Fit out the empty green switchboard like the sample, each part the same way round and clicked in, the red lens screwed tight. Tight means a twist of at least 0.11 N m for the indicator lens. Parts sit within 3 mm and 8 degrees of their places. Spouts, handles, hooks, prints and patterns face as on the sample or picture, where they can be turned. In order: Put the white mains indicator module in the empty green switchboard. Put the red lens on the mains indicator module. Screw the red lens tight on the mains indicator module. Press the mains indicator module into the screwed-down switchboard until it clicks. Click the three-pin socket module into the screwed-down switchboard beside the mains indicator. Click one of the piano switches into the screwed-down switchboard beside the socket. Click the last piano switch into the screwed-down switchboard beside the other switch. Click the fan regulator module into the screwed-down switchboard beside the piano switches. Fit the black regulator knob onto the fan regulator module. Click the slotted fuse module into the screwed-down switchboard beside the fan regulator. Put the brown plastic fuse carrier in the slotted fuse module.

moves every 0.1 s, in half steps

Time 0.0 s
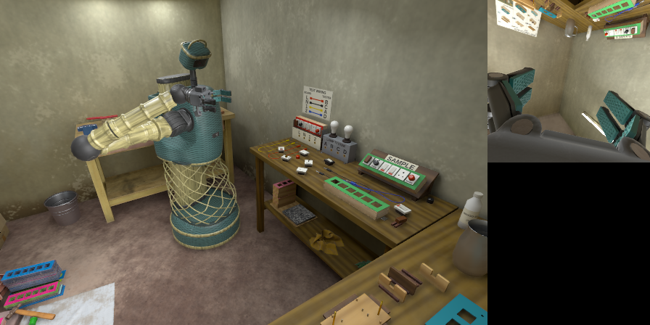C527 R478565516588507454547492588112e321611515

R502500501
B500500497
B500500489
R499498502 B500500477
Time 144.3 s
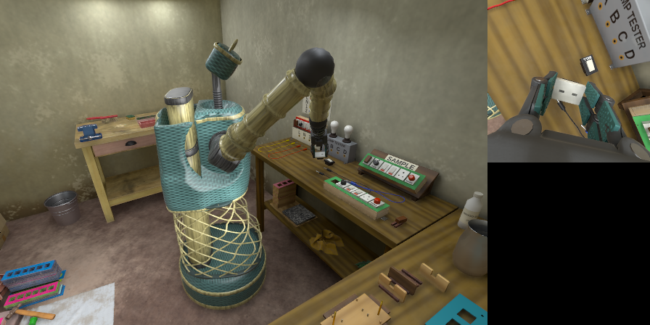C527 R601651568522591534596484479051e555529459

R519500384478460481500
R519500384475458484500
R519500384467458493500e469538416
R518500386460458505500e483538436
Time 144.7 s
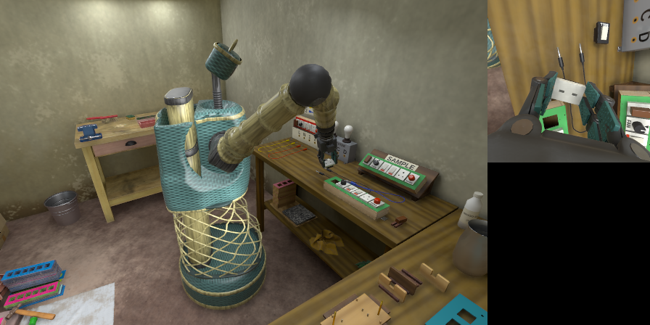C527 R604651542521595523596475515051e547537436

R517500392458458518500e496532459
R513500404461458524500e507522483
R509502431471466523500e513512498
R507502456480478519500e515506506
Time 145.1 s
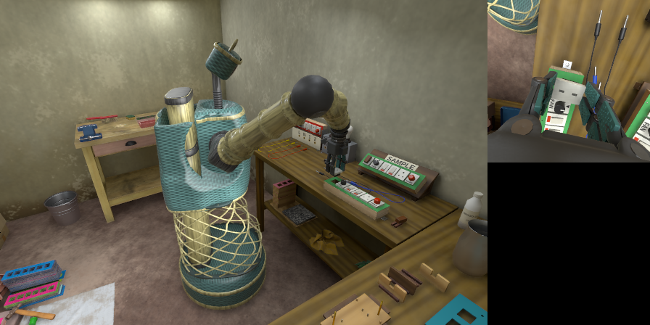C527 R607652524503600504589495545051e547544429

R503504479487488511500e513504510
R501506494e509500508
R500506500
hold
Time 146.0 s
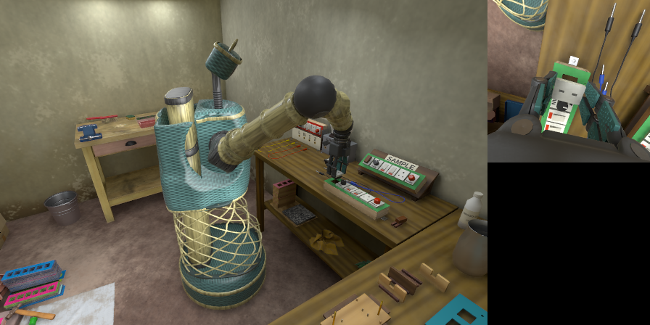C527 R607654522500600500588500548051e549544430

R499512502
R501518503
R502520501
R500522500
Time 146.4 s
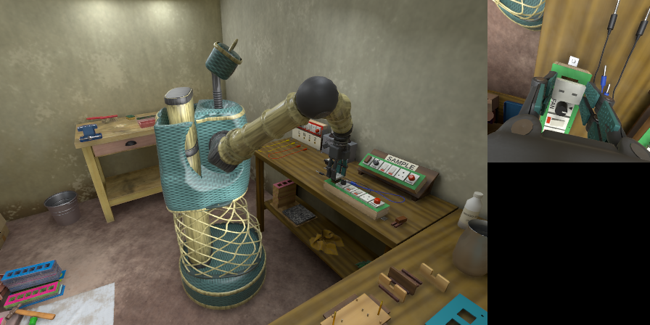C527 R607658522500600500588500548051e551545431

R499522502
R499520502
R500518500
R500514500
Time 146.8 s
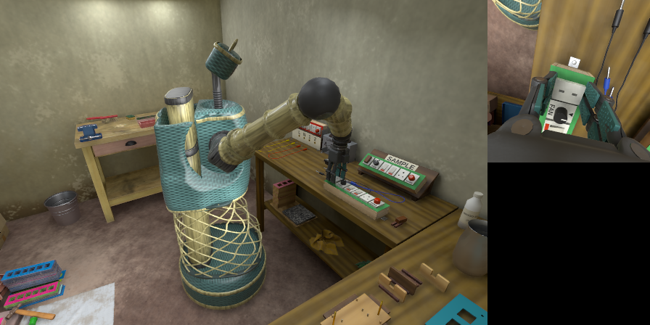C527 R607662522500600500588500548051e553546432

R500510500
R500506500
hold
hold
R500504500500498500511
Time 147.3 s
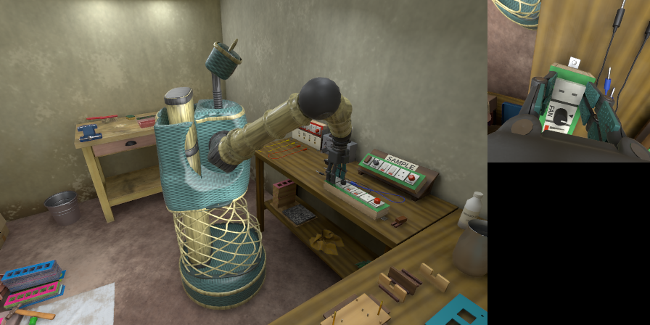C527 R607663522500600500588500548051e553546432

R500502500
R500500500
R500496500
R500492500
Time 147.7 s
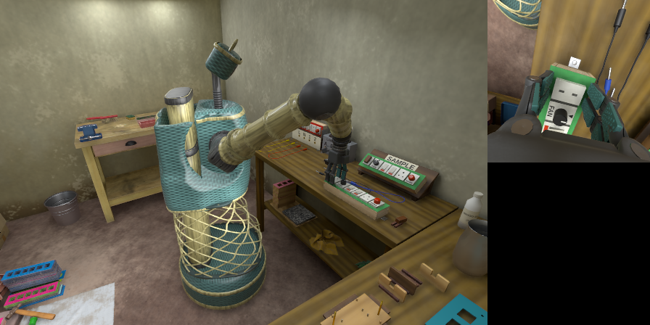C527 R607663522500600500587500549062e553546432

R500490500e495504493
R501484498
R501480498
R501482498
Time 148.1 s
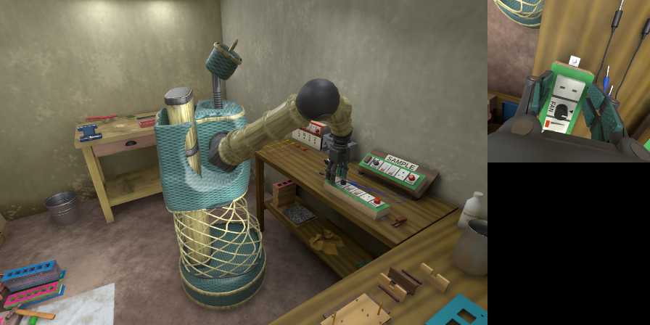C527 R607660522500600500587500549062e551546431

R500488500
hold
hold
R500500500500500500474
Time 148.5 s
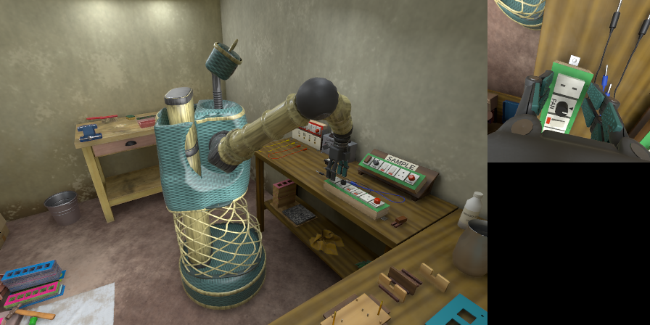C527 R607658521500600500587500549062e551546431

hold
hold
hold
R499500502
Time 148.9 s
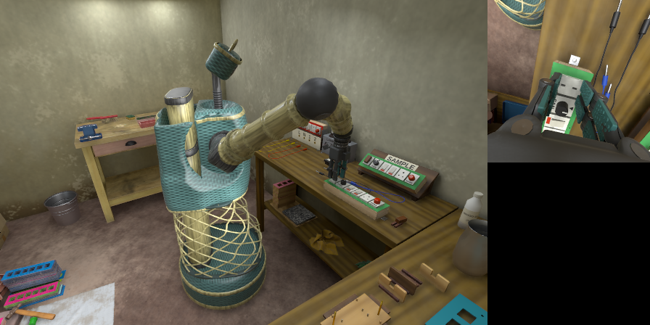C527 R608658521500600500587500549036e551546431

R499504502
R499508502
R500510500
R500512500
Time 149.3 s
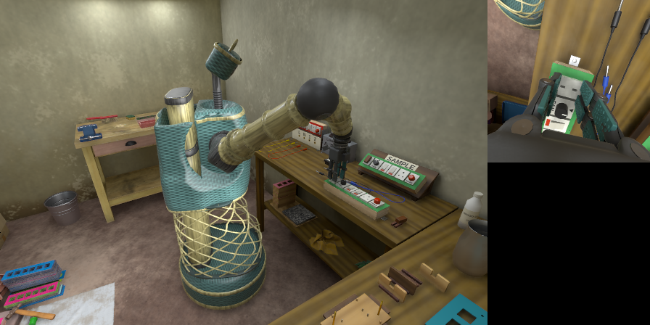C527 R607659521500600500587500549036e551546431

R500516500
R499520502
R499526502
R500536500
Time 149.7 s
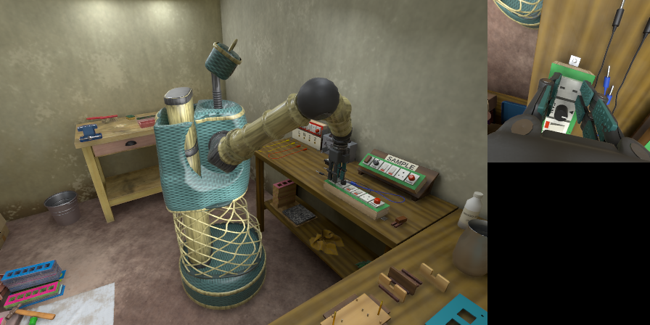C527 R607661521501600500587499549037e552546432

R498542499
R498548499e521522500
R500548500e521522500
hold
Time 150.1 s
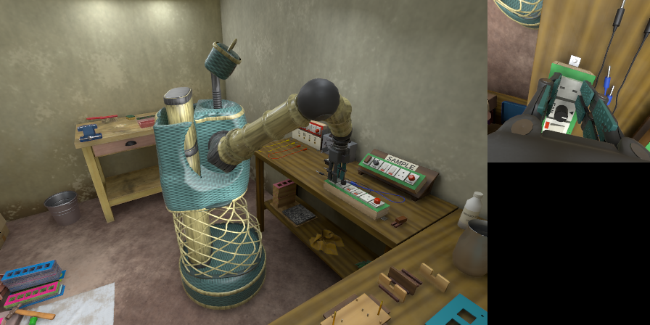C527 R607661521500600500587500549037e553547431

hold
hold
R498522499
R498500499
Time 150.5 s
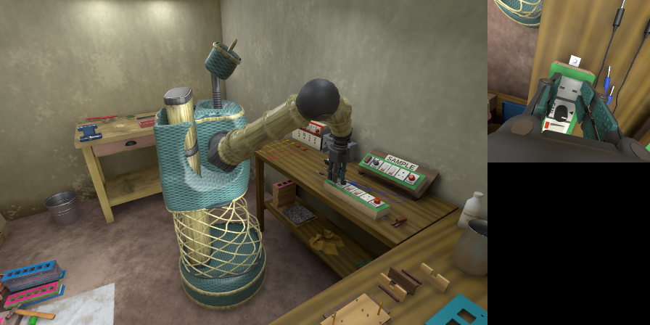C527 R607661521500600500587500549037e552547431

R500488500
R499480502
R499484502
hold
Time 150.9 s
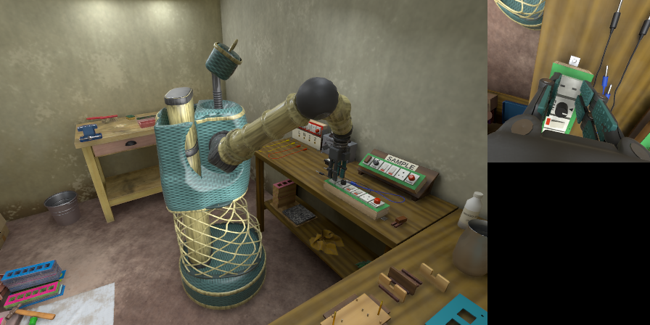C527 R607658522500600500587500549036e551546431

hold
hold
R499488502
R500476500500502500500
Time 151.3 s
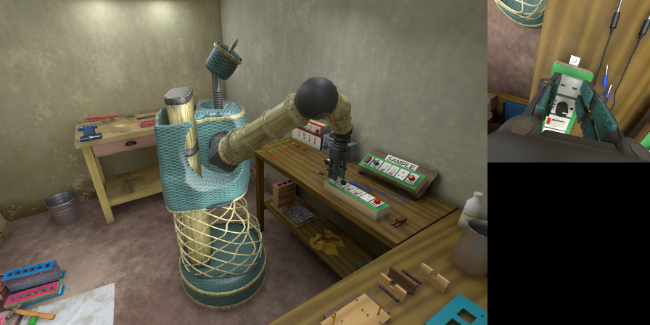C527 R607658521500600500587500549036e550545431

R507462492498508495500
R513456480495518488503
R528468458490536476500e459462504
R544486438487552463500e458454513
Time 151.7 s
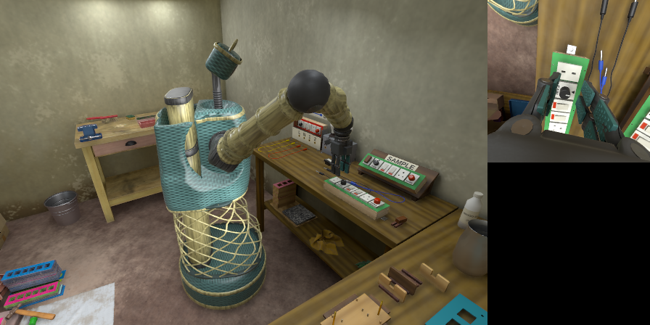C527 R611650516510599496593493535039e543539430

R558496418487562458500e463454521
R565496404491568458500e472460521
R569498397497570464500e482478511
R569500397504568472500e492498498
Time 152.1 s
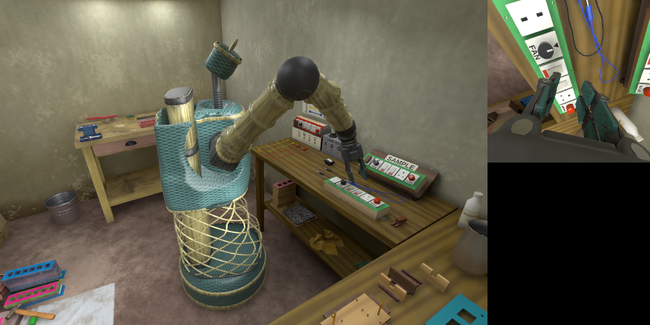C527 R624649497531593480593466489039e537532433

R569502397511568481500e498514483
R569500397517568486500e503524474
R569500397524570498500e509538464
R565502401532568509500e513554457
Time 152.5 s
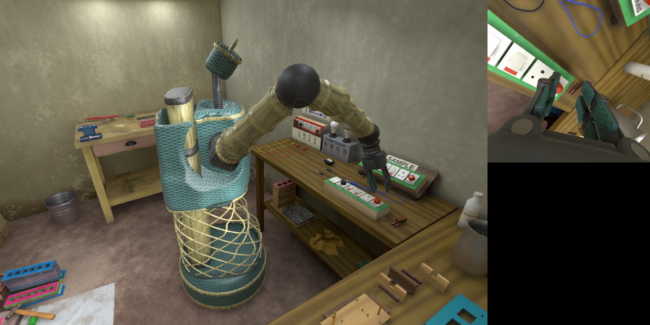C527 R639649474527593476572464440039e537538427

R561504408538566519500e522562457
R552508419537564523500e531564465
R539514442531552522500
R524524465521534516500
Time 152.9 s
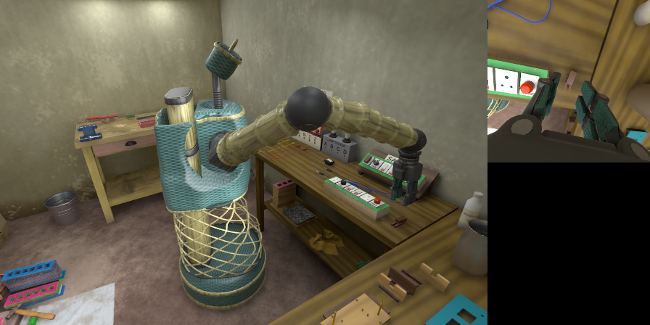C527 R650650458506600493542491410039e543551419

R512530484509518508500
R505534496
R499532502500500500500
R499528502
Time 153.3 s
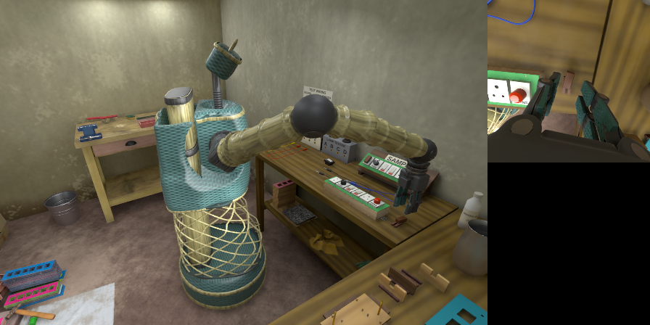C527 R652658454500600500531500405039e547555419

R499516502
R499506502
hold
hold
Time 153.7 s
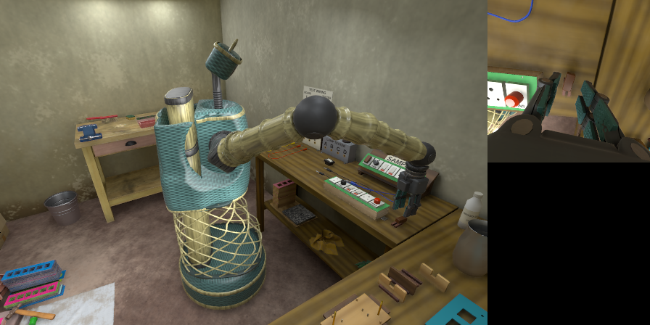C527 R652660454500600500532500405039e547555419

R500500500
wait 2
R499502502
R499508502e502510497
R500522500
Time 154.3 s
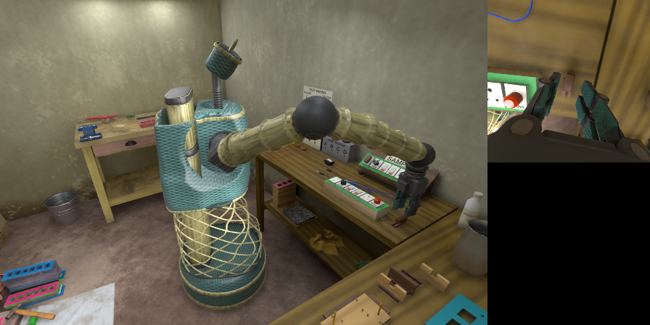C527 R652661454500600500532500405039e548556419

R500534500
R501538503
R501534503
R500522500
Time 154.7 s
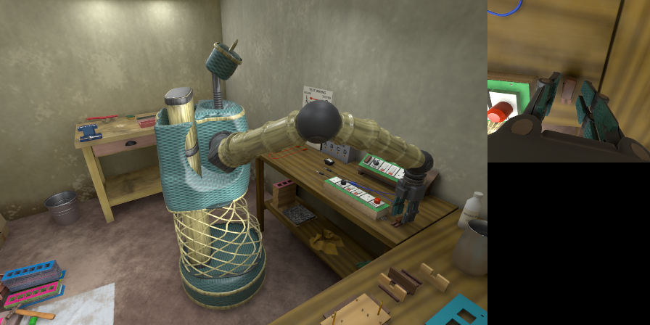C527 R652669455500600500532500405039e550559419

R498512499
R499504502
hold
hold
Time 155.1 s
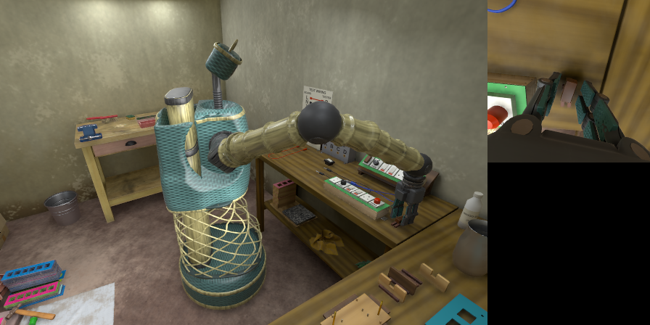C527 R652671454500600500532500405039e551559419

R500498500500500500468
hold
hold
R499500502
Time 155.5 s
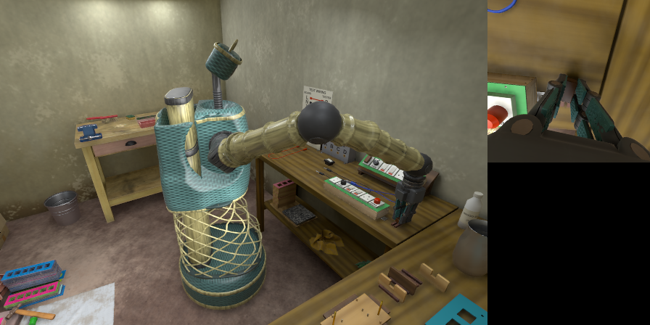C527 R652671454500600500532500405018e551559419

hold
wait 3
R500490500
R499478502e491496495
R494452510496498495500e479478497
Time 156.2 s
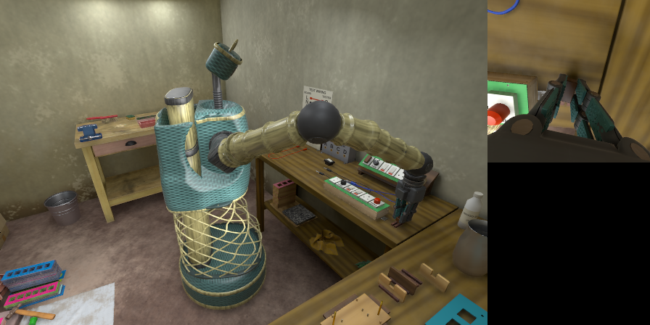C527 R652669454500600500532500405018e550559419

R487428520488498489500e467452509
R472414542478496481500e457420528
R458416563472494473500e450398548
R447436583469494469500e454392566
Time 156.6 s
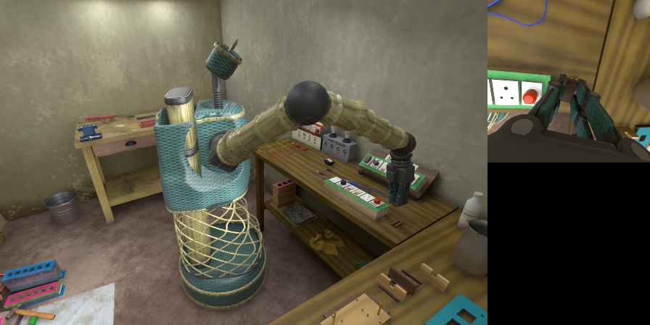C527 R647652463515598486533482407018e541543424

R438462594474494469500e465402579
R435484599482492479500e478426572
R432496602492492489500e487448557
R432500602504492497500e492468539
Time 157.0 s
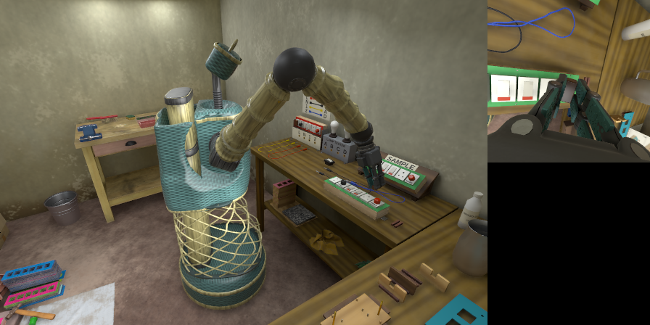C527 R633647484533591474533463413018e535526440

R433500603509492505500e495480525
R431500603515492515500e503498504
R431502603522492526500e512516486
R438502594526492535500e525534472
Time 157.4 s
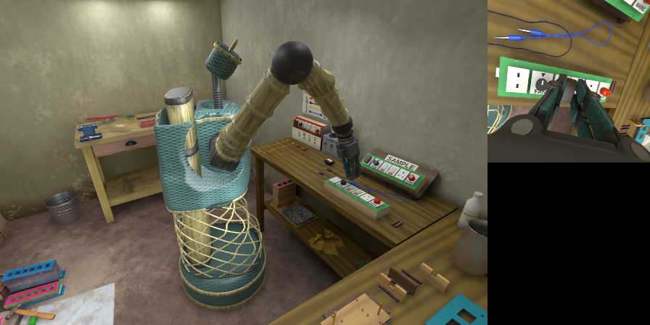C527 R618647506525595484541475412018e535524443

R443502585526494540500e535544469
R458506563520496534500e537544475
R475510541513496526500
R488514521509498517500
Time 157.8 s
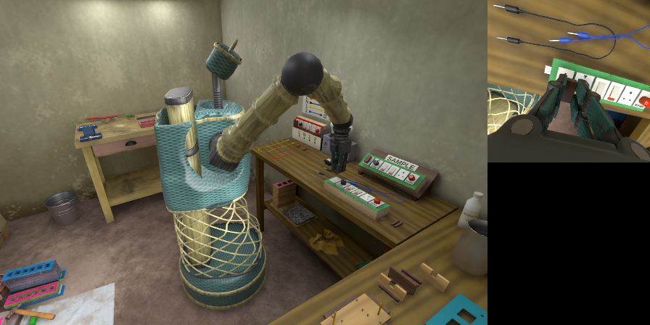C527 R608649520503600498548497412018e542531440

R498516508
R501514503
R499510502
R500506500
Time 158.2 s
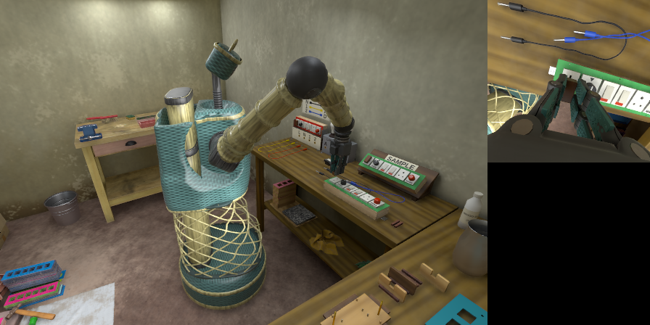C527 R607652521500600500548500412018e545533440

R500502500
hold
hold
hold
R502504501
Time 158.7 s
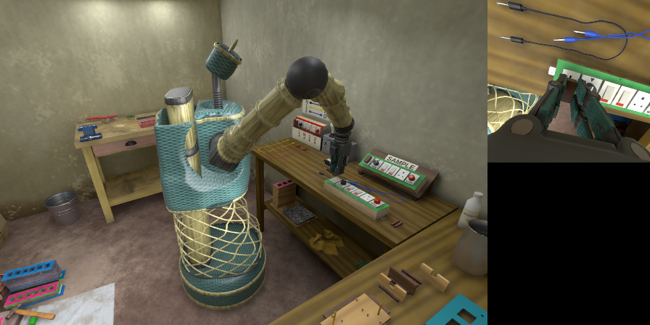C527 R607652521500600500548500412018e545533440

R502510501
R500514500
R500516500
R499518502
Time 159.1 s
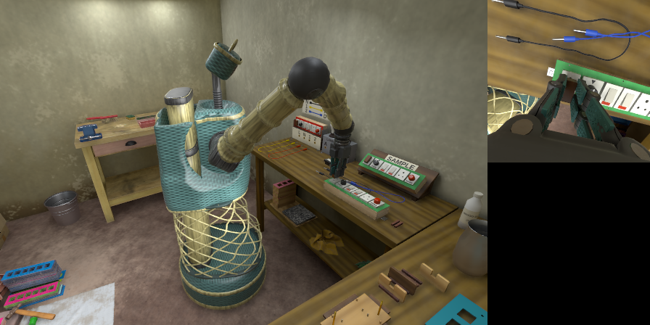C527 R608656521500600500548500412018e546533440

R499520502
R500522500e512510500
R500524500e514512499
R500528500
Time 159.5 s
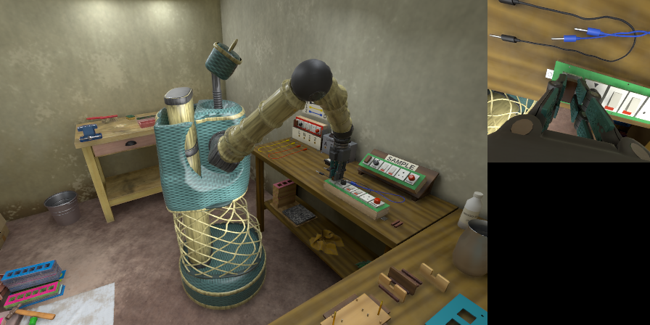C527 R608660521500600500548500412019e549535441

R500532500
R500528500500500500500
hold
hold
R498512499
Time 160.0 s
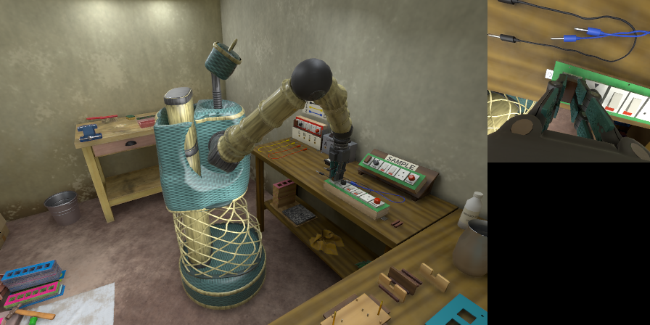C527 R608660521500600500548500412018e549535442

R498500499
R498496499
hold
R499496502
hold
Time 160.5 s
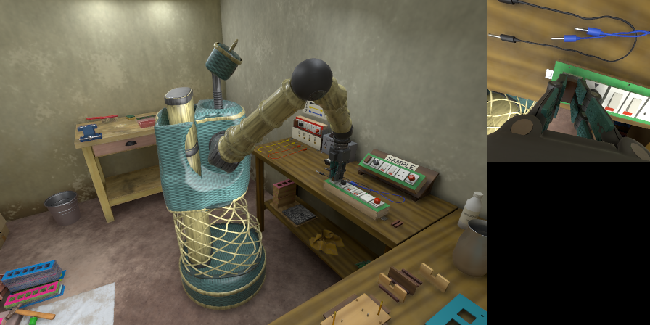C527 R608660521500600500548500412018e549534441

R499496502500500500512
hold
R500498500
hold
